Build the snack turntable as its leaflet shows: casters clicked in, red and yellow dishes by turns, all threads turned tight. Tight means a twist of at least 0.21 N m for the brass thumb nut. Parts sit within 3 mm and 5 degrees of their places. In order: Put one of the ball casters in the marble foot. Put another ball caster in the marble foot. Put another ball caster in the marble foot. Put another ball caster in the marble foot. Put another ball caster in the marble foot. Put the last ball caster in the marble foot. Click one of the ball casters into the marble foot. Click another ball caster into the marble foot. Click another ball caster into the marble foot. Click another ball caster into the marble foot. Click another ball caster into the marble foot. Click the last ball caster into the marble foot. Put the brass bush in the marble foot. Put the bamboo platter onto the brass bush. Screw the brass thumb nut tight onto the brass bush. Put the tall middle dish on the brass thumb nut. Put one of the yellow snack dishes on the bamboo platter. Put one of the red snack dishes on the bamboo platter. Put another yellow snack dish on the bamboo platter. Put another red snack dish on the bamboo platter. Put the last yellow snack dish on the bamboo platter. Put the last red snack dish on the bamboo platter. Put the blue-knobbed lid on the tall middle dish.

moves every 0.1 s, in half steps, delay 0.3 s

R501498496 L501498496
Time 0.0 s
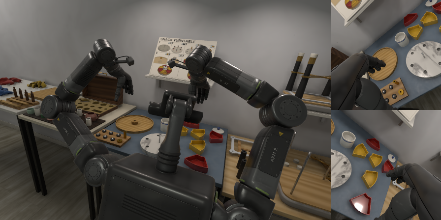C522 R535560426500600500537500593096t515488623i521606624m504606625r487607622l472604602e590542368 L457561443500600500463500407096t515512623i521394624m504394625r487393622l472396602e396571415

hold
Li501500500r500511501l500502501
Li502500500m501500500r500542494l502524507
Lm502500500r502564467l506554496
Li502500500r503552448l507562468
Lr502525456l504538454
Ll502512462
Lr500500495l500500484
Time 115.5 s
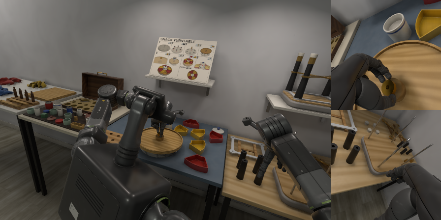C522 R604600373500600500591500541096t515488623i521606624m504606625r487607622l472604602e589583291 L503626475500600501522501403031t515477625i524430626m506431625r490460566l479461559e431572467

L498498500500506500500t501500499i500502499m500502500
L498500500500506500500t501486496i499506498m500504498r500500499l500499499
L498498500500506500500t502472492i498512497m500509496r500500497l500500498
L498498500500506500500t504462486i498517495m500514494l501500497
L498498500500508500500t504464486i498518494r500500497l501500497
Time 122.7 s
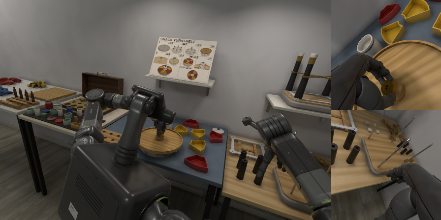C522 R603600374500600500591500541096t515488623i521606624m504606625r487607622l472604602e589583291 L503626475500600500445500416023t515475624i524437625m506436624r490460562l479461556e409583467

L500498498500608498500t504469488i497516494m499514494r500499497l500499498
L500498498500610498500l500499498
L500498498500610498500r499499498
L500498498500614500500l500499499
L501498496500616500500
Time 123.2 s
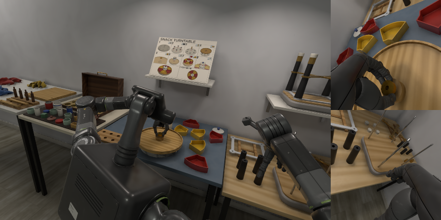C522 R603600374500600500591500541096t515488623i521606624m504606625r487607622l472604602e589583291 L503626475500600500400500491022t516475624i524438625m506437624r491459558l479460553e403591467

L499498496500620500500t501470489r500499499l500499499
L499498496500620500500
L499498496500622500500e614494514
L499498496502620500500e614484506
L499496496502620500500
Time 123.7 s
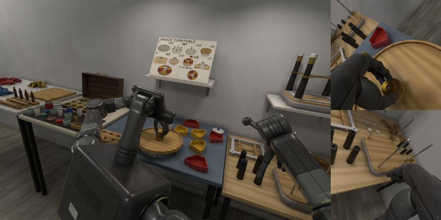C522 R603600374500600500591500541096t515488623i521606624m504606625r487607622l472604602e589583291 L503626474501600500433501574022t517475624i524438625m506437624r490458557l478459551e420594472

L499496496501598502500e592490494
L501498496500558502500t500469489m500512495r500499499
L501496496
hold
hold
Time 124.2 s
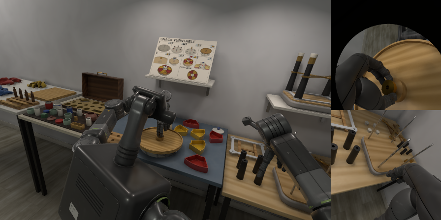C522 R604600374500600500591500541096t515488623i521606624m504606625r487607622l472604602e589583291 L503626474501600499514501599022t517475624i524438625m506437624r490458556l478458551e440592472

L501498496501498502500t499477493i498512496m499510496
L501498496501490502500t500492498i499504499m500503499
L501498496501454502500t500501500i500499500m500499500
L501498496501416502500i500499500m500499500e433502504
L501498496501388502500t500501500i500498500m500498500
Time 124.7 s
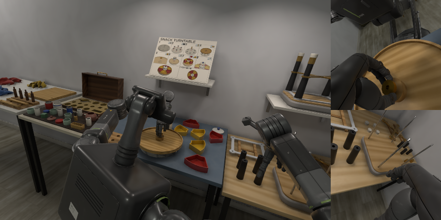C522 R603600374500600500591500541096t515488623i521606624m504606625r487607622l472604602e589583291 L503626474501600499517501599023t516475624i525438625m507437625r490457556l478458551e440592473

L499498498500380500500t501501500i500498500m500497500e390498493
L498496500500380500500t501502500i499497500m500497500
L498496500500380500500
L500500500500378500500t501501499
L500500500500380498500t499499500i500498500m500498500r500501504l500501503e423490477
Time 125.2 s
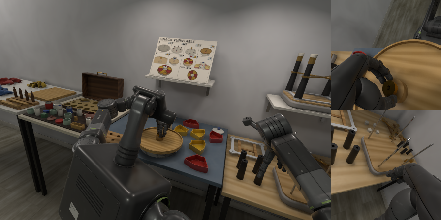C522 R604600374500600500591500541096t515488623i521606624m504606625r487607622l472604602e589583291 L504626474500600500446500584030t516479624i525434625m507434625r490457556l478458551e419592472

L500498500500384498500t499498500i500498500
L500496500500390498500t498497501r500502507l501502506
L500496500500396500500m499499500r500501504
L500498500500396500500l500500503
L498498500500392500500r500500502l500500502e525462500
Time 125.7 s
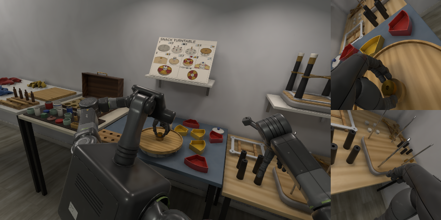C522 R603600374500600500591500541096t515488623i521606624m504606625r487607622l472604602e589583291 L503626475500600500400500504032t516478624i524431625m507431625r490458559l478459554e403590467

L498498500500386500500l500500502
L498496500502382500500t500499500r500500502
L500496500502380500500r500500502e597444508
L498496501502378500500
L498496501500378500500e614450497
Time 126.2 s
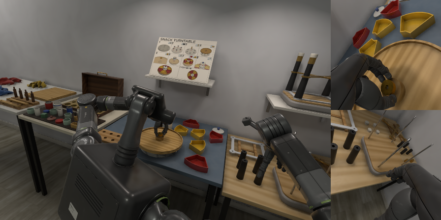C522 R604600374500600500591500541096t515488623i521606624m504606625r487607622l472604602e589583291 L503626475500600500433500425032t515477625i524431626m506430625r490459564l478460559e409582467

L496498499500398502500
L496498499500438502500
hold
hold
hold
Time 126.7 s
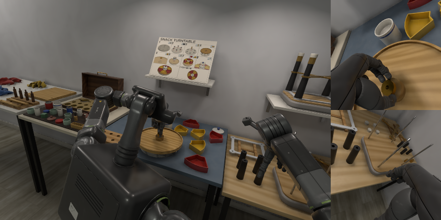C522 R604600374500600500591500541096t515488623i521606624m504606625r487607622l472604602e589583291 L503626475500600500518500402031t515477625i524431626m506430625r490459566l478460559e431573467

L498498500500502500500t500497500i500503500m500502500
L500500500500504500500t500494500i500505500m500504500
L498498500500506500500t500494500i500506500m500504500
L498498500500508500500t500499500i500506500m500504501
Lt501493498i499503499m500502499
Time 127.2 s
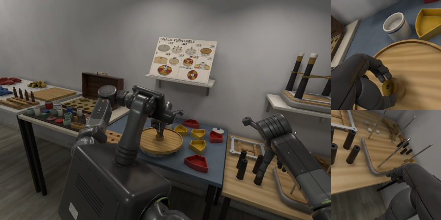C522 R604600373500600500591500541096t515488623i521606624m504606625r487607622l472604602e589583291 L503626475500600500522500402029t515476625i524432626m506431625r490459566l478460559e431573467

L498498500500506500500t502479494i498509497m500508497r500500498l500500499
L499498498500508500500t503467488i498514495m500512494r500500497l501500497
L498498500500516500500t503464485i498516494m499514493
L498498500500548500500t503465486i498517494m499515494r500500497
L498498501500586500500m499516493r500500497l500500498e421528503
